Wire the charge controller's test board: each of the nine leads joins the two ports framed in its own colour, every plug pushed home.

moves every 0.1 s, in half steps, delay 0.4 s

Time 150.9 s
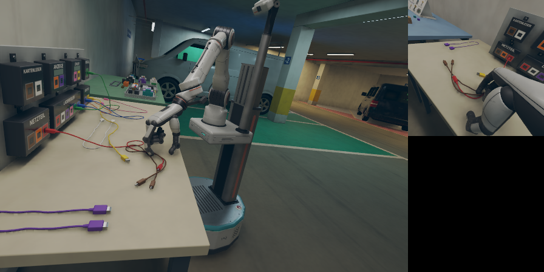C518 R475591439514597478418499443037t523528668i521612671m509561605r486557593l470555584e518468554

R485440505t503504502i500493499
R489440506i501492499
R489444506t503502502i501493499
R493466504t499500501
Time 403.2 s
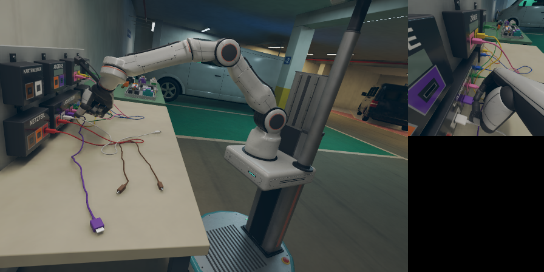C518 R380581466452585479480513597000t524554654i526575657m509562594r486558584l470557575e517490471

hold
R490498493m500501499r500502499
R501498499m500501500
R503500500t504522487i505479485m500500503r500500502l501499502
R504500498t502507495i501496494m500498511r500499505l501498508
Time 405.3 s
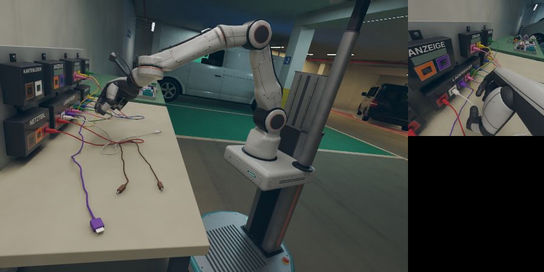C518 R407568453454584472447500585017t524539655i525593657m508561605r486558594l469556585e544468474

R555498395499450501500
R552500395497452500500
R549500392494454497500
R546500392493454496500
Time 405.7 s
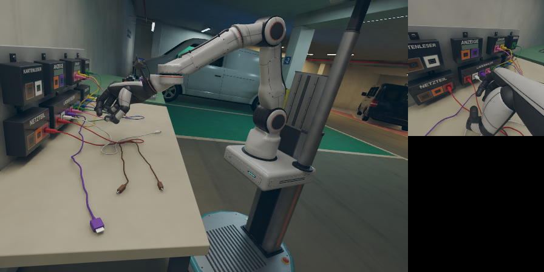C518 R423567427465583458417493555017t524539655i525593657m508561605r486558594l469556585e556463475

R543500393493454499500
R542502394494454497500
R540504390496452499500
R538506390496452499500
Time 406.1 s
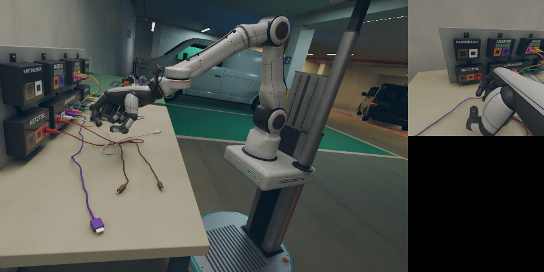C518 R436568403482583447403494522017t524539655i525593657m508561605r486558594l469556585e557463473

R536508389499448499500
R536514389500446500500
R534524394503446500500
R529532401506448500500
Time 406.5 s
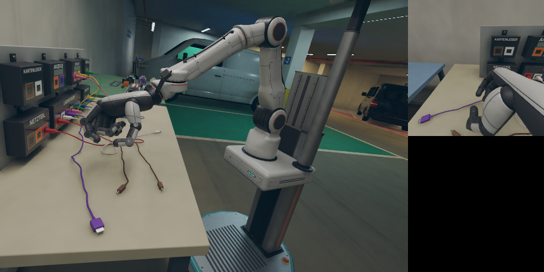C518 R447569378504582442401495487017t524539655i525593657m508561605r486558594l469556585e551467467

R516534433506460500500
R505532463504476498500
R497518486501488499500
R496508493
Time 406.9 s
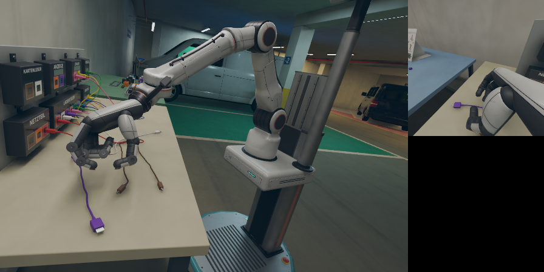C518 R455573357524583450412497452017t524539655i525593657m508561605r486558594l469556585e542473459

R496500499499500501500
hold
hold
hold
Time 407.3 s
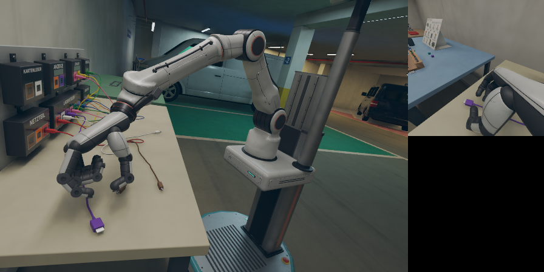C518 R458581348536585461425501434017t524539655i525593657m508561605r486558594l469556585e533483452

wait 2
R504524481
R507548463
R509550464
R505536480
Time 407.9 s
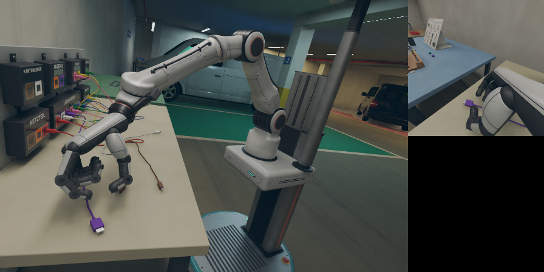C518 R458581347535585461425500434017t524539655i525593657m508561605r486558594l469556585e533483452

R503526494
R501522499
R501518501
R500514503
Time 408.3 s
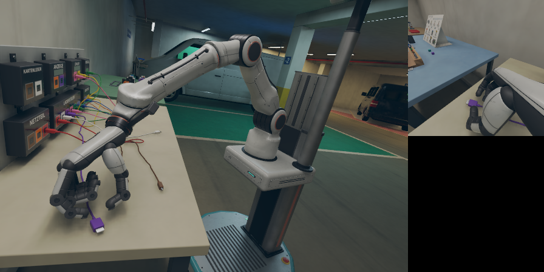C518 R459590341536585461425501434017t524539655i525593657m508561605r486558594l469556585e530488446

R502510504
Rt499500500i499501500
Rt499507500i500496500
hold
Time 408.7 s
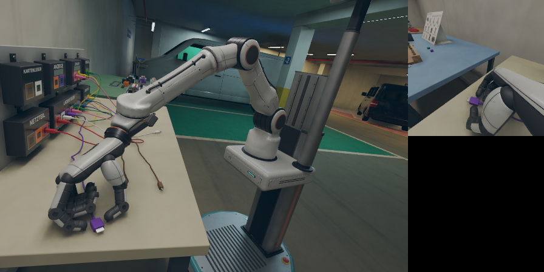C518 R459594340535585460425500434016t525539655i525593656m508561605r486558594l469556585e529490445

Rt499505501i500496501
Ri500496501
Ri500496501
Rt498501500i500496501
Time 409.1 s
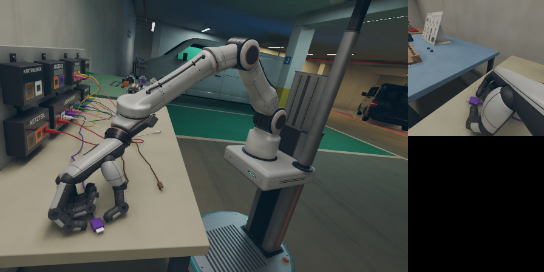C518 R459595340535585460425500434013t526542654i525591656m508561605r486558594l469556585e529490445

Rt498503500i500496501
Rt498504500i500496500
Rt499502499i500497499m500501500
Rt500509496i502491496m500500496r500500496l501500497
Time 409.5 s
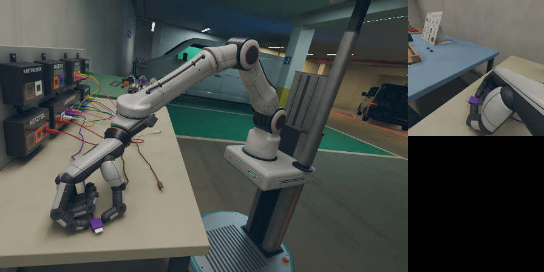C518 R459595340535585460425500434007t526545655i525586656m508561605r486558594l469556585e529490445

Rt501516493i503485492m501500495l501501496
Rt501517492i503484491r500500496
Rt501518493i503483492m500500495r500500496l501501496
Rm500500495r500500496
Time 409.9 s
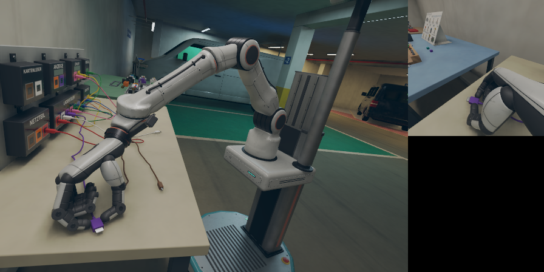C518 R459595340535585460425500434005t526547654i526585656m509561604r486558593l470556584e529490445

Rr500501496l501501497
Ri501483491m500500496r500501496l500501497
Rm500500496r500501496l500501497
R503500500
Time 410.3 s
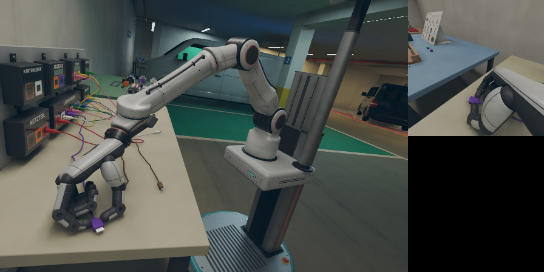C518 R459595341535585460425500434004t526548654i527584656m509561597r486558587l470557579e529490445

R501490501t501518492m500501497r499501496l500501497
R501476501
R500460503t501516493i503484492m500501497r499501497l500501498
R496446516497510503500t500512495i502488494m500501497r500502498l500501498
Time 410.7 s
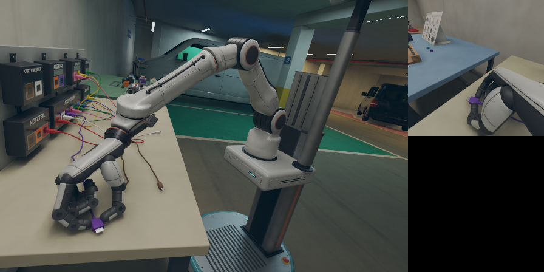C518 R459595340535585460425500434004t526547654i525584656m509561593r486558583l470558575e529490445

R487430540493528507500t500507497i501493496m500501497r500502498
R479424563492540509500t500508497i501492496m500502499r500502499
R473436579495544509500t501510496i502490495m500501500
R467450587497544509500t501512495i502488494
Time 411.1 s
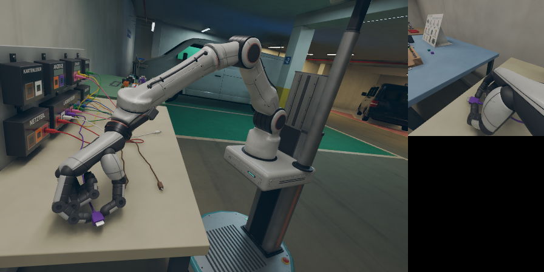C518 R458587341533585459423499436005t526547654i525584656m509563589r486560580l469559572e532486448

R465456590500544508500t502514494i503486493
R463460592502542507500t502516493i503484492l500500501
R462464590502540507500t502518492i504483491m500500501
R462470590502540507500
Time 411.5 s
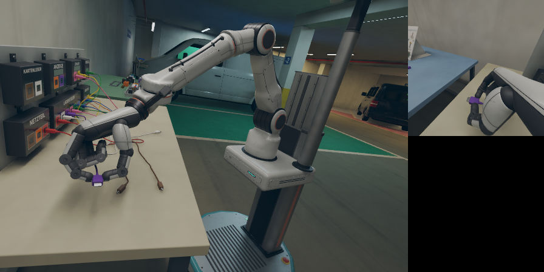C518 R452574354515584448408492461005t525547654i525584656m509564588r486561579l469560572e542475456

R462472590502540507500
R460474589502540507500i501482490
R462474587502540507500
R460476586502538504500
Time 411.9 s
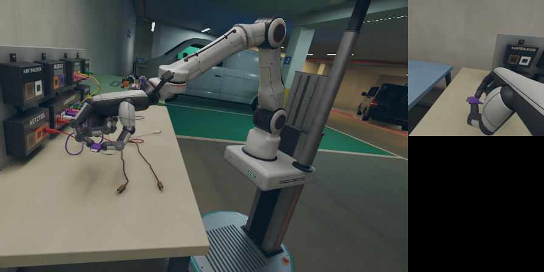C518 R443565373493584446401486492005t526548654i527584656m509564589r486561579l468560572e552467465

R457474586502538504500
R455474586503540503500
R454472583503542503500
R454474583501542501500
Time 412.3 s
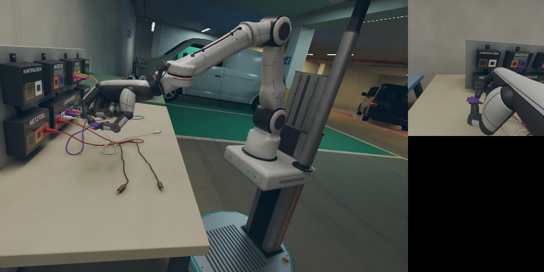C518 R432558395472583452405481524005t525548654i525584656m509564589r486561579l468560572e558463471

R452476584500542500500
R449474584499544499500
R447476582498544496500
R445478582496544496500
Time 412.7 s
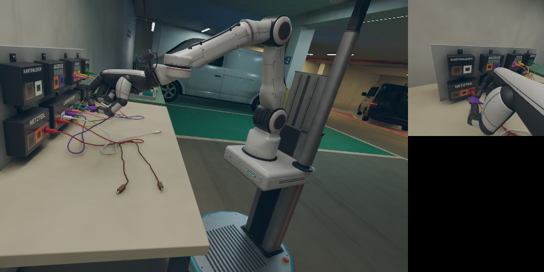C518 R421553414458583464417480552005t525548654i525584656m509564589r486561579l468560572e558463472

R443480581494546495500
R440482578493546496500
R437484573490546496500
R435488563487544493500
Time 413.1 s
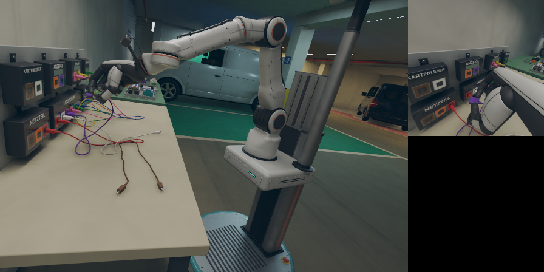C518 R409548433450584476437484576005t525548654i525584656m509564589r486561579l468560572e551466470

R439492547486538495500
R449498531487528496500
R464502515490518499500
R479502505494510500500
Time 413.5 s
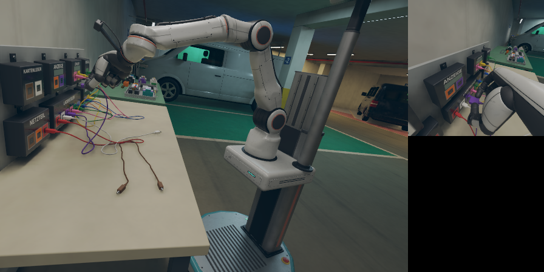C518 R396545449449585486466494594005t525548654i525584656m509564589r486561579l468560572e538473467

R492500500499504501500
R497498500t503516493i503484491
Rt502511495i502488493m500500499l501500499
Rt502507497i502492496m500500498r499501499
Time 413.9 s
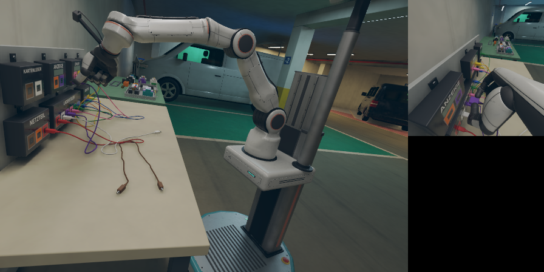C518 R387545453449585488480502598005t525548654i525584656m509564589r486561579l468560572e528480466

R501498501m500500499
hold
Ri501492496m500500501
hold
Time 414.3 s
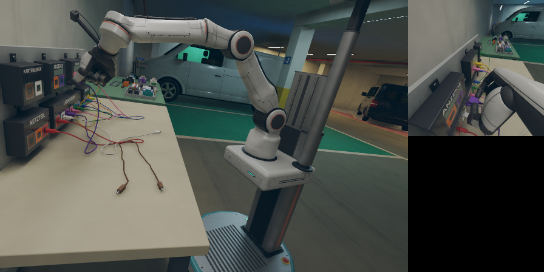C518 R387545453448585488481502598005t526547654i525584656m509564588r486561579l468560572e527482465

hold
R496498499t500507497l501499501
R489498498501496499500r500500501
R486500498503494500500
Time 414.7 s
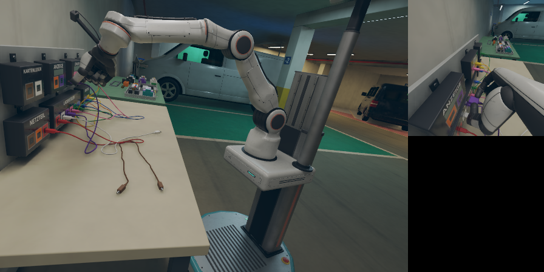C518 R386545453448585488481502598006t527547654i525584656m509564588r485562578l468560571e527482465

R489500498
R489498498501498501500
R489498498
R491498497
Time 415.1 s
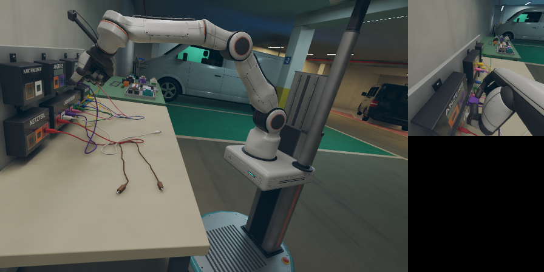C518 R384546452449585488479501598006t526547654i525584656m509564589r485562579l469559572e525484465

R493496499
R494498500
R494498500
Rt502509497i502491496
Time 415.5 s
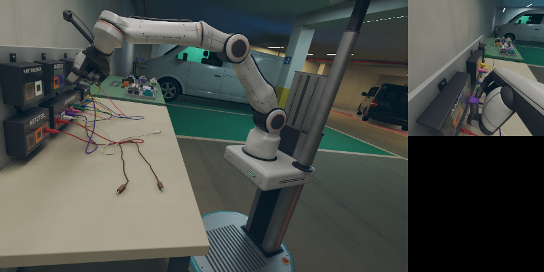C518 R382546452449585488478501598006t526547654i525584656m509564589r485562580l469559572e523486464

Rt502511496i502489495
R499500499t502513495i502487493
Rt503515494i503485492
Rt503517493i503484491
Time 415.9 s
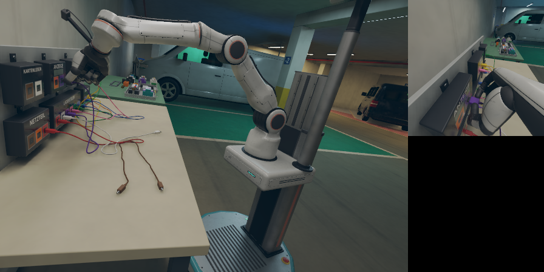C518 R380545452449585488478501598006t525547654i525584656m509564589r485562580l469559572e522487464

Rt503518493i504483491
hold
hold
hold
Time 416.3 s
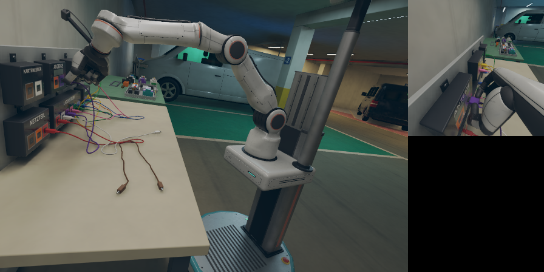C518 R380545451449585488478501598006t526547654i526584656m509564589r485562580l469559572e522487464

hold
hold
hold
hold
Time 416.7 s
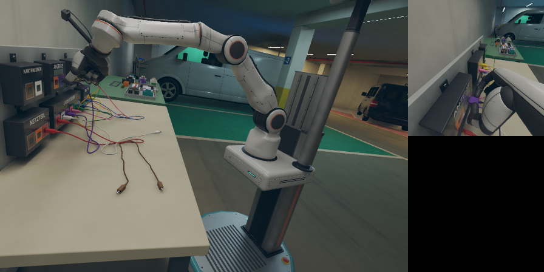C518 R380546452449585488478501598005t526548654i529584656m509564589r485562580l469559572e522487464

R500498497500504500500t504520490i501479487m500500501
R500498494500508500500t505528485i503472481
R496500493500506500500t505529484i503471480
R491500495t505531484i504470480
R490500496500502500500i506470481
R487500496500504500500
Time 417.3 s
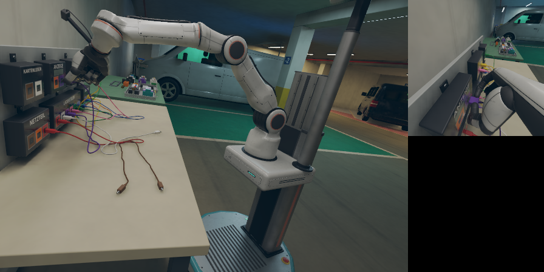C518 R380545452448585489481501598005t526548654i529584656m509564589r485562580l469559572e521488463

R486502495500504500500
R484502493t504531482
R491498495500502500500
hold
